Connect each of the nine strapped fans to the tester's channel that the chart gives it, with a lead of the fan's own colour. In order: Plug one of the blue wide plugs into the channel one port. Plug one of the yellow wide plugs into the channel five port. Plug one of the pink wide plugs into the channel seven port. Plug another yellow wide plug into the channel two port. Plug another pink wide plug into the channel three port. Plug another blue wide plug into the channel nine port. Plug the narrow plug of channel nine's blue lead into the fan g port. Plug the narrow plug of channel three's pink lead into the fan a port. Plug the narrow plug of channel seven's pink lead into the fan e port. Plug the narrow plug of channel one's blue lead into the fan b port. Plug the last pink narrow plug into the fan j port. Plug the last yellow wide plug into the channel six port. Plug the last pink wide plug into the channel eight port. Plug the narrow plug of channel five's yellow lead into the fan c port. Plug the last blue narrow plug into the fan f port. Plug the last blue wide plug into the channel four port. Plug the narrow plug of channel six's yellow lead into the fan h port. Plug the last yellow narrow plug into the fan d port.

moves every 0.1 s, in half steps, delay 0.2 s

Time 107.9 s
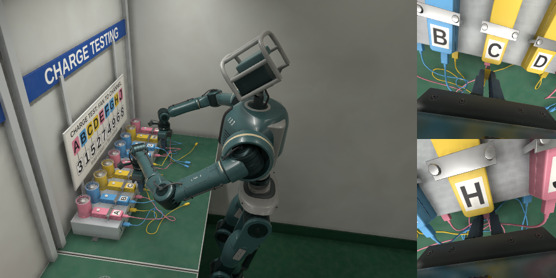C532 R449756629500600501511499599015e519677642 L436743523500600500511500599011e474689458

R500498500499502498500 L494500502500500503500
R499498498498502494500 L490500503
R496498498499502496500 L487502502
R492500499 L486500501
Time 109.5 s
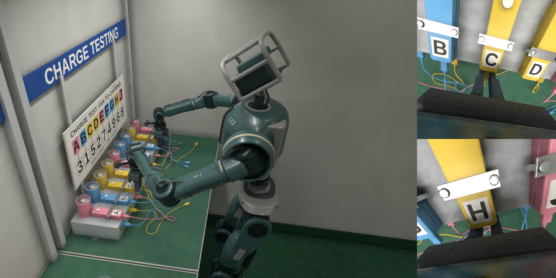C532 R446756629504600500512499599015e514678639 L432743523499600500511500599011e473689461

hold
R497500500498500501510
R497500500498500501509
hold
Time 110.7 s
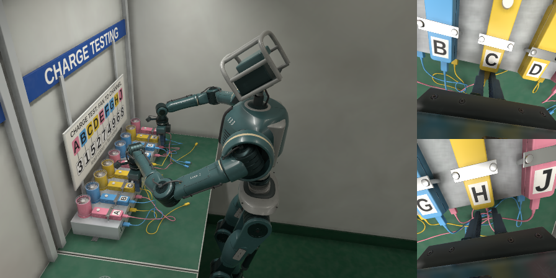C532 R450744629503600500502500600024e520672645 L432743523499600500511500599011e473689461

R544480462500404500500
R543494461500398500500
R542502459500396500500e521488512
R539502459500396500500
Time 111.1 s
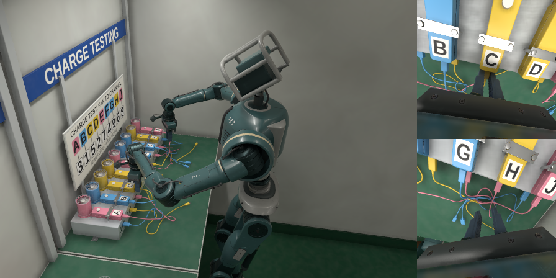C532 R459738622501600502441499581024e527668649 L432743523499600500511500599011e473689461

R539500459500396500500
R540502460499398498500
R540502460499396498500
R540500460499396498500
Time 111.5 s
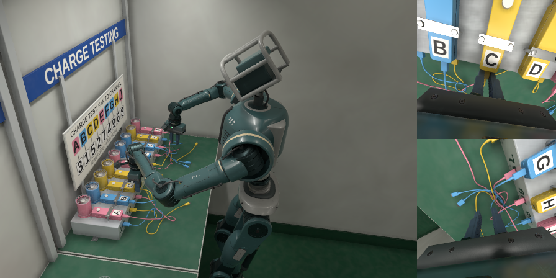C532 R468738613499600502402499518024e531667651 L432743523499600500511500599011e473689461

R540500460499396498500
R540502460499396498500e504492502
R541506458499396498500
R538512460499400498500
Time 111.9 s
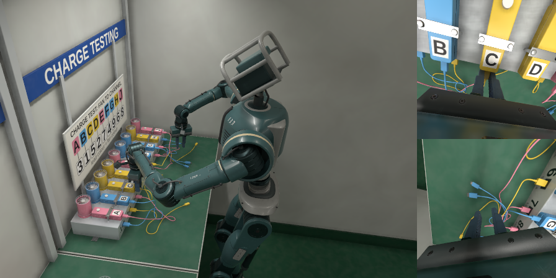C532 R477738604499600500417499445024e533666652 L432743523499600500511500599011e473689461

R532546469500418497500
R523576478502440499500
R512576489500468500500
R503554498
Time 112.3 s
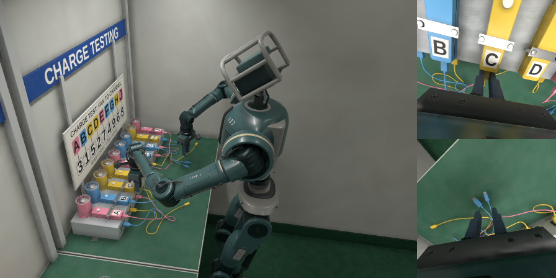C532 R484747598499600500463500407024e532669651 L432743523499600500511500599011e473689461

R500528500
R500508500500500500500
hold
hold
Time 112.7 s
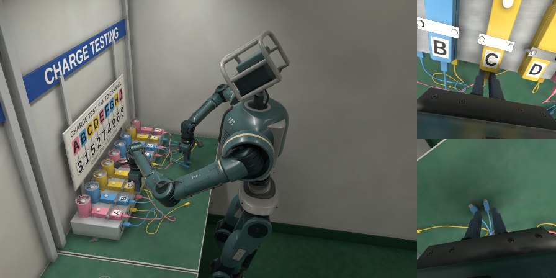C532 R484754597499600500468500405024e531672650 L432743523499600500511500599011e473689461

R497504500506500511494
R497510500508502521500
R500522500507502520500
R500534500505502514500
R500538500503500508500
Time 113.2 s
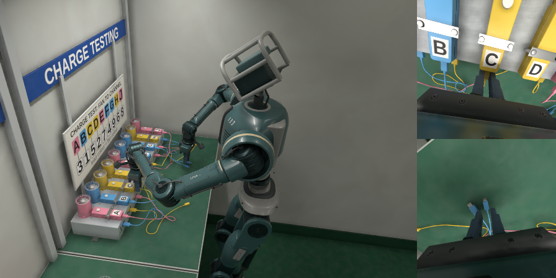C532 R484756597490599503467500406018e533673650 L432743523499600500511500599011e473689461

R500532500
R500518500
hold
hold
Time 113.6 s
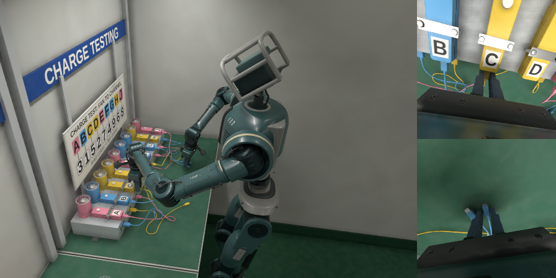C532 R484763597485599505467500406018e533676649 L432743523499600500511500599011e473689461

R500500500500500500482
hold
hold
hold
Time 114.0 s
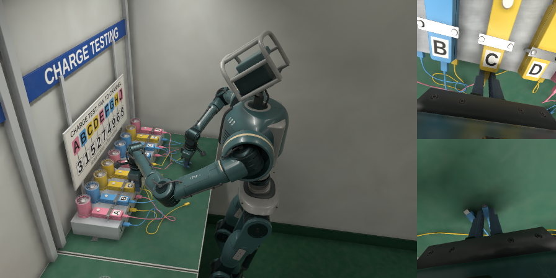C532 R484763597485599505467500406012e533676649 L432743523499600500511500599011e473689461

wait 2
R497480500500504500500
R496458498499510498500
R492430496499518496500
R489412496498524494500e489466506
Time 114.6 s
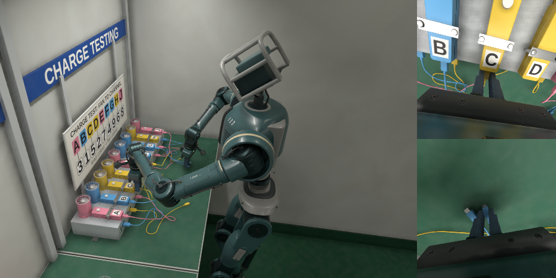C532 R483759597486599505464500407011e533674649 L432743523499600500511500599011e473689461

R481406494496538495500
R476416491496554495500
R466446488498574497500
R459478488498592497500
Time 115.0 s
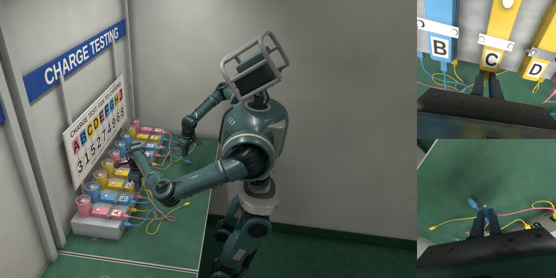C532 R480743596490599506444500417011e531669650 L432743523499600500511500599011e473689461

R456496488496600498500
R456500488497602500500
R458502486498600501500
R458500486497600502500e467516475
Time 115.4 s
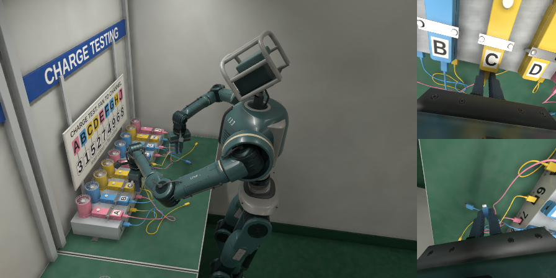C532 R472738594498600508405500469011e523671646 L432743523499600500511500599011e473689461

R456500488497602502500e471514477
R456500488497602502500e473514477
R456500488497602502500e473512477
R456500488498600504500
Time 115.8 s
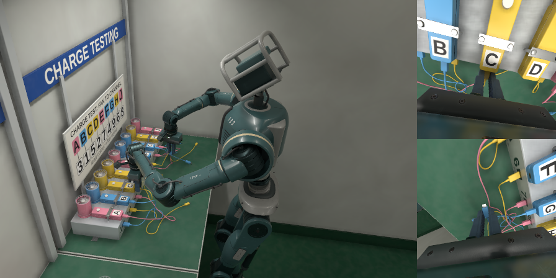C532 R462738590503600505413500550011e515676640 L432743523499600500511500599011e473689461

R456498488499602506500
R458500486499600506500
R456506488499594506500
R458514491499582506500
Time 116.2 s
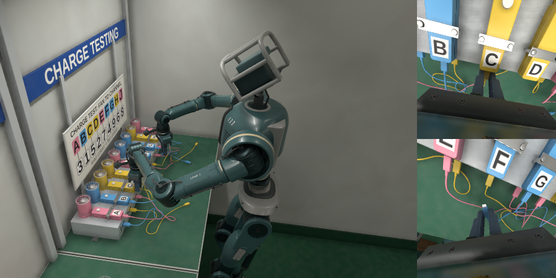C532 R453738588502600501469500595011e510679635 L432743523499600500511500599011e473689461

R465524496500554503500
R473530500501524502500
R486522501
hold
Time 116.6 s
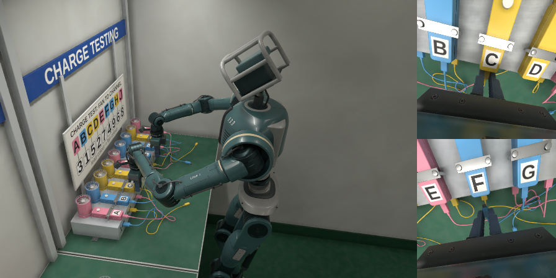C532 R445742587501600500510500599011e506682630 L432743523499600500511500599011e473689461

R500500500498500501500
R500500500
hold
R497500500
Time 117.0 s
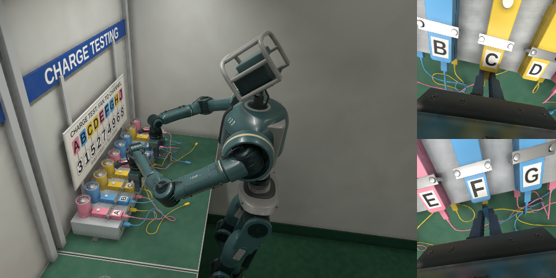C532 R444743587500600500511500599011e506683629 L432743523499600500511500599011e473689461

R493498498499502498500
R489496498
R487496499
R486498501
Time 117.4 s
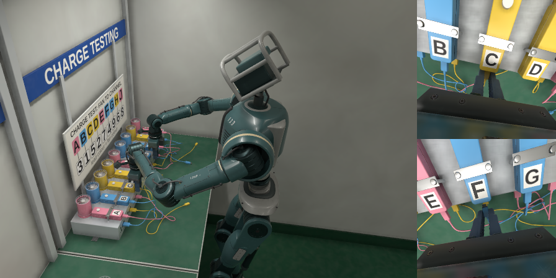C532 R443743587501600499512501599011e505683628 L432743523499600500511500599011e473689461

R483500500
R478500501
R474500502
R471500504
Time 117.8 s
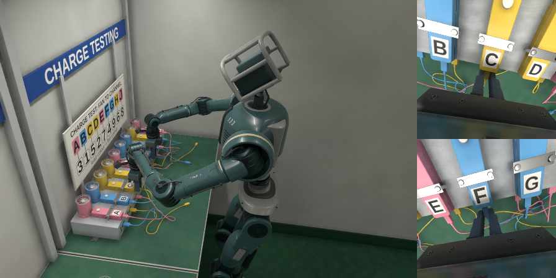C532 R441743587502600499511500599011e503683626 L432743523499600500511500599011e473689461

hold
R478500504
R488500501
R498500501
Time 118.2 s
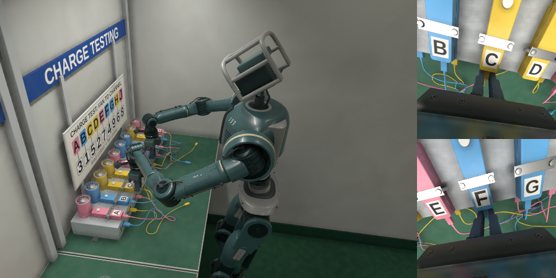C532 R440743587505600499511500599011e502683625 L432743523499600500511500599011e473689461

hold
R500498500
hold
hold
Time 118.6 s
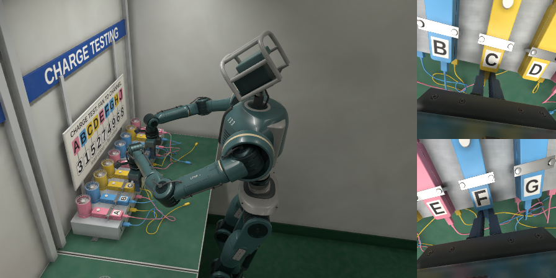C532 R440743587502600499511501599011e503683627 L432743523499600500511500599011e473689461

R497498500500500500510 L499500498500500500510
R497498500500500500509 L499500498500500500509
R500500500 L500500500
hold
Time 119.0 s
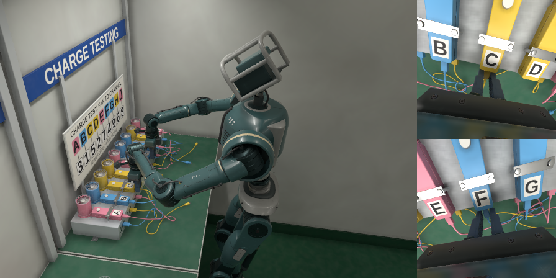C532 R440743587501600499511501599020e503683626 L432743523499600500511500599021e473689461

R504500499500500500508 L504498502
R516490498500492500500 L513490498
R532478499500480500500 L528480491
R548474504500452500500e524480537 L552470476
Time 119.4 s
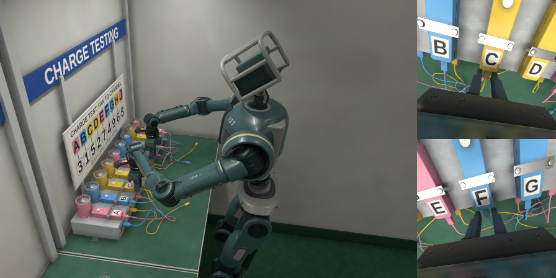C532 R441743587501600499511501599028e504683627 L432743523499600500511500599020e473689461

R557476510500424500500e531474542 L571464458e513502431
R555486517500406500500 L580470434e524502411
R549494519499396498500 L586480417e534504401
R544500520500394497500 L587486409e543502396
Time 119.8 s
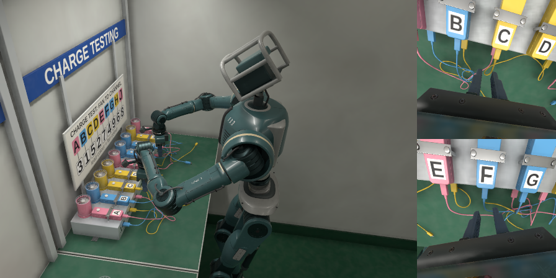C532 R452737589501600500461500592028e510678636 L446736515499600500511500599020e476689446

R543500521500396500500 L584486408
R544502522500394500500 L580486414
R544502522499394498500 L575488420
R543500521499394498500 L555498442
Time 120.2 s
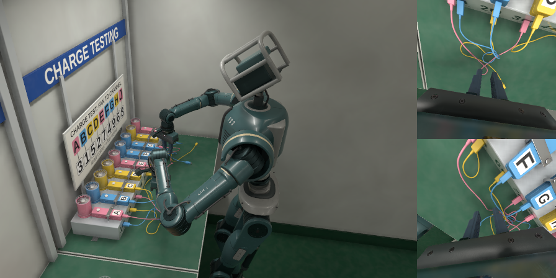C532 R461737593500600501408500538028e518675642 L464733496499600500511500599020e486689425

R542500524500394500500 L532508466
R542502524500394500500 L512510486
R544502522499394498500 L504504495
R543500521499394498500e534474520
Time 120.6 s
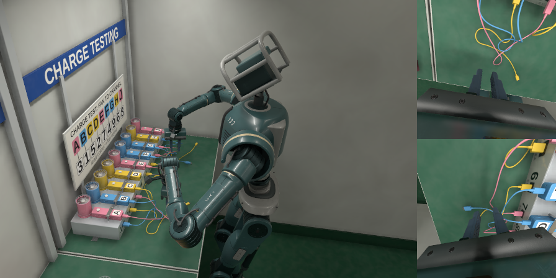C532 R470738598499600501407500463028e526671648 L472733488499600500511500599020e493687416

R544500522499394498500
R543502521500394500500
R543512521500398500500
R536544518499414498500
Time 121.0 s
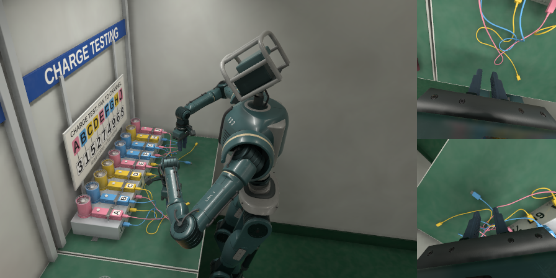C532 R480738602500600500459500409028e534666652 L472733488499600500511500599020e493687416

R525576514499438498500
R513576508502466499500
R504556502
R500528500500498500500
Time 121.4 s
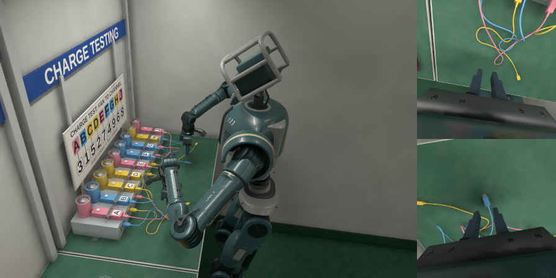C532 R485750605500600500506500400028e538668652 L472733488499600500511500599020e493687416

hold
hold
hold
R498508501499498516500
R497518500500494530500
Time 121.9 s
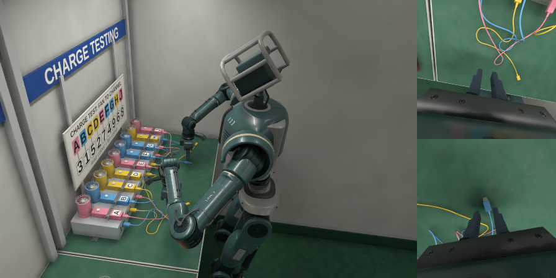C532 R485754605500600500507500400028e537670652 L472733488499600500511500599020e493687416

R499528498498492538500
R498532497497490540500
R500534497496492528500
R502530499498496511472
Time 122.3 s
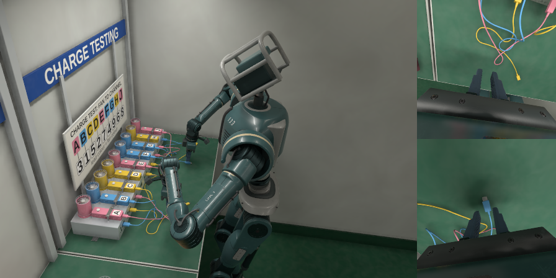C532 R485758605479598498511501401028e545669654 L472733488499600500511500599020e493687416

R498518501500500503500
hold
hold
hold
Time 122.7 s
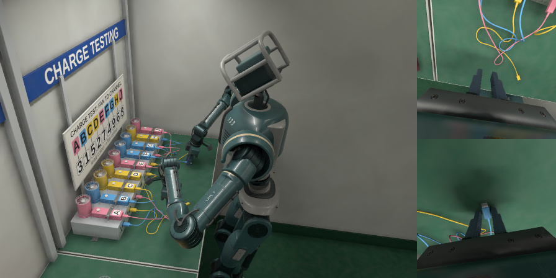C532 R485763605471595496513500401016e545671653 L472733488499600500511500599020e493687416

hold
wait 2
R497484492500514497500
R493466483501532494500
R489448471500550490500
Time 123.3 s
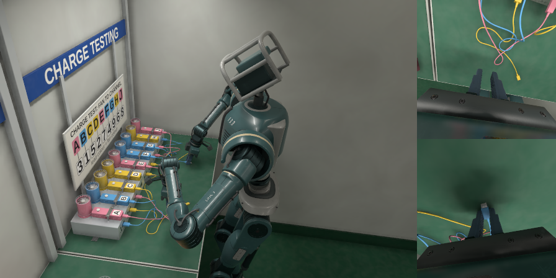C532 R485762604471596497509500400015e545671653 L472733488499600500511500599020e493687416

R486442463498564487500
R481452457496574488500e439522478
R477470452497578492500e430530469
R473486450498580494500
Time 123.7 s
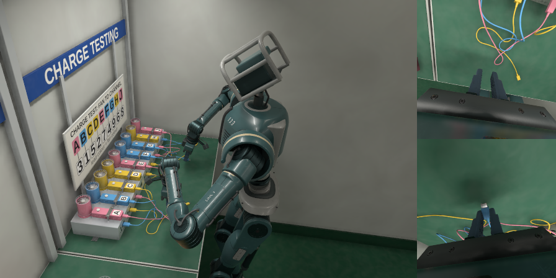C532 R482751597480598507466499406015e536674650 L472733488499600500511500599020e493687416

R472494449496582495500
R474498447496582498500
R474498447496582498500
R474498447494580499500
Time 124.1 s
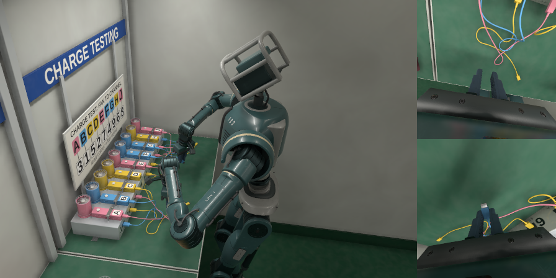C532 R476749586490599513419500441015e522683641 L472733488499600500511500599020e493687416

R474498447494580499500
R474498447494580499500
R472496449496580501500
R469498448497580502500
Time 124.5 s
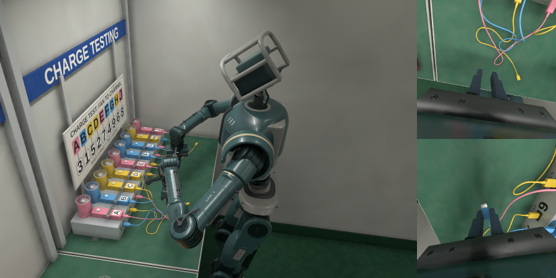C532 R470748575500599512400500496015e514690631 L472733488499600500511500599020e493687416

R469500451495578504500
R467500452497576502500
R464498452497574502500
R464498452498572504500
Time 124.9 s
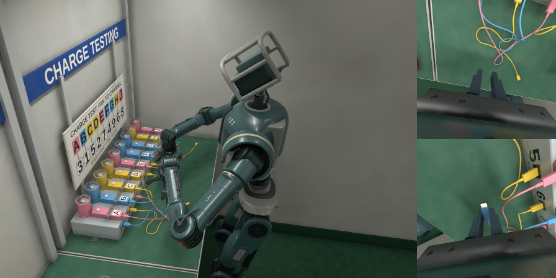C532 R464748565505600508414500551015e508696620 L472733488499600500511500599020e493687416

R464498452498572504500
R464498452498574504500
R463500453498576504500
R462502451499574506500e481506447
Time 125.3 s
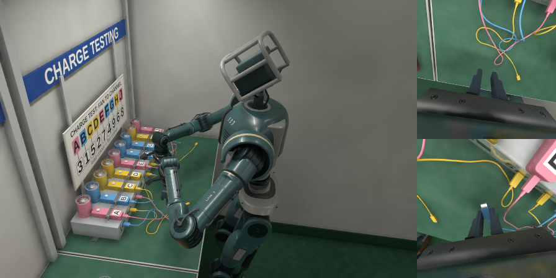C532 R456748555507600503452500588015e504700608 L472733488499600500511500599020e493687416

R458506454501570504500
R454518464500556503500
R452532476500540503500
R456536488500524503500
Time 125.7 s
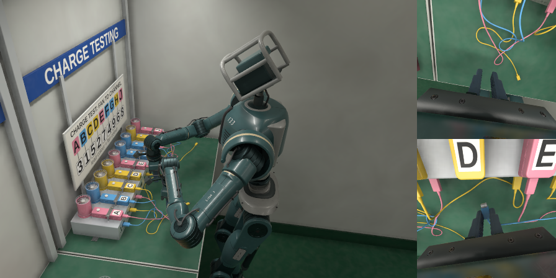C532 R448750546506600500499500600015e500701596 L472733488499600500511500599020e493687416

R465530493498512501500
R482518499
R494506499
hold
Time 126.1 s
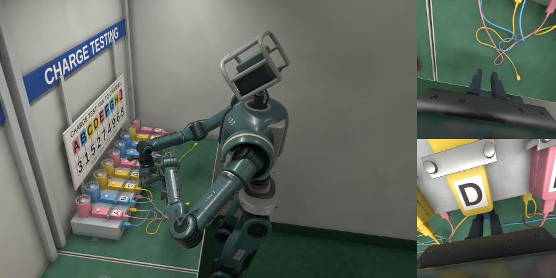C532 R441756544505600499511500599015e497700590 L472733488499600500511500599020e493687416

hold
R500500500
R498500501500502500500
R494498499500504500500
R493498498500504500500
R492498499
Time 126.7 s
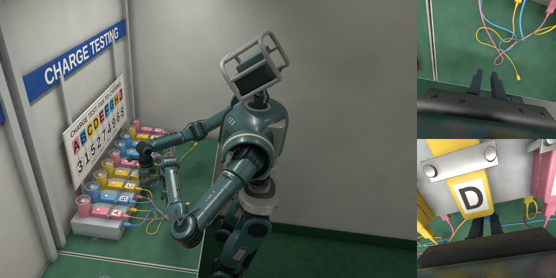C532 R440756544505600499512500599015e497700590 L472733488499600500511500599020e493687416

R493500500
R490500500
R487500502
R481498501
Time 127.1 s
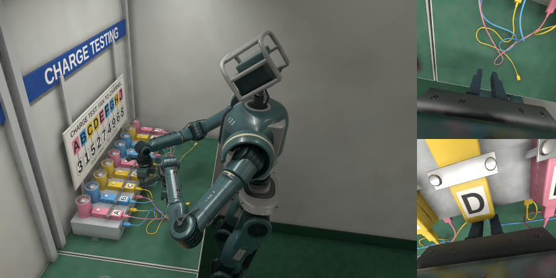C532 R439756544505600499513500599015e496699589 L472733488499600500511500599020e493687416

R475498503500502500500
R468498504
R466498505
hold
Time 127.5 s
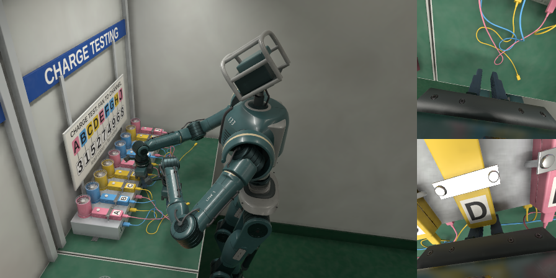C532 R437756544508600499513500599015e494697586 L472733488499600500511500599020e493687416

R478500504
R488500501
R497500502
R498500501
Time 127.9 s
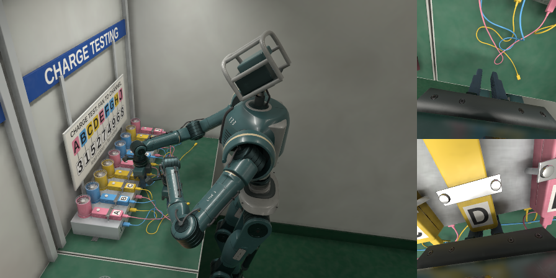C532 R436756544508600499513500599015e494697586 L472733488499600500511500599020e493687416

hold
hold
R498498501500500500510
R498498501500500500509
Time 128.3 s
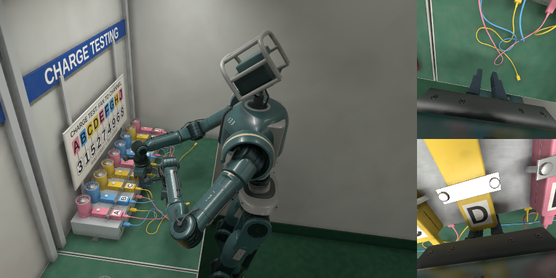C532 R436756544506600499513500599015e495698587 L472733488499600500511500599020e493687416

hold
hold
R501498502 L501500502500504500505
R507484500500504500500 L502502506500514500500
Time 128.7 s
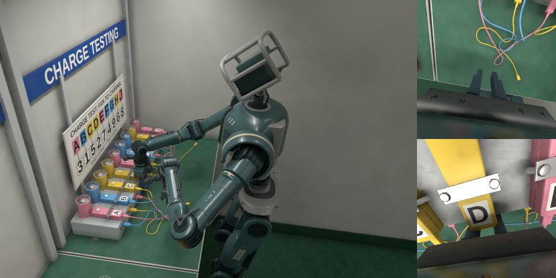C532 R436755544506600499513500599024e494698587 L472733488499600500511500599020e493687416

R514464499500506500500 L506502511500532500500
R526440498500510500500 L510504520500556500500
R535426507500518500500 L513506528500576500500
R543434535500528500500e518506559 L517506533500590500500
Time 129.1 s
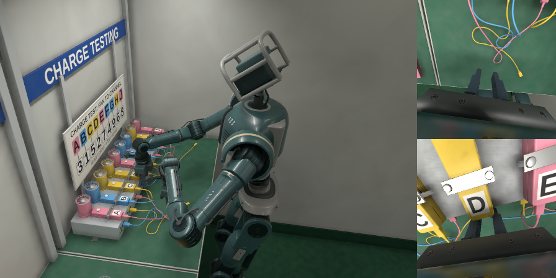C532 R439748544506600499518500598024e495698590 L473734490499600500534500594025e491687418

R550452568501536502500e525498591 L516506535500596500500
R554476594501542502500e536482620 L517506537502598499500
R555494608500544500500e551478624 L517506537500598500500
R556502613500546500500e567490607 L518506534500596500500
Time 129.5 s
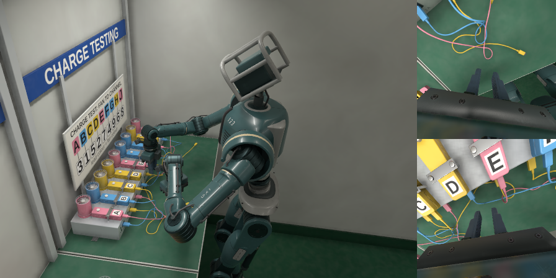C532 R449737556503600498541501591024e501697608 L476735497500600500586500551025e486687423

R556502613500546500500e579498594 L518506534500598500500
R553500612500546500500e582494584 L516508535500598500500
R553500612500546500500 L518512539500598500500
R554502614502546499500 L523528548500596500500
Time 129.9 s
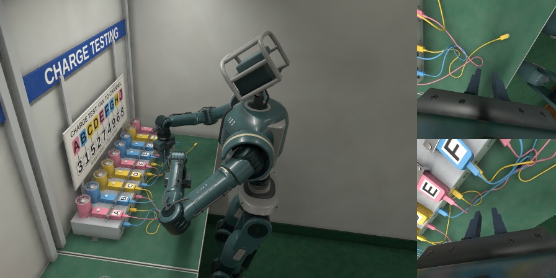C532 R460737580502600497569501572024e517696629 L480737505500600500598500482025e481686430

R553502612503546500500 L527544557500590500500
R553502612503546500500 L531560562502574499500
R553500612501546502500 L529564560503556500500
R553500612501546502500 L523552545501538502500
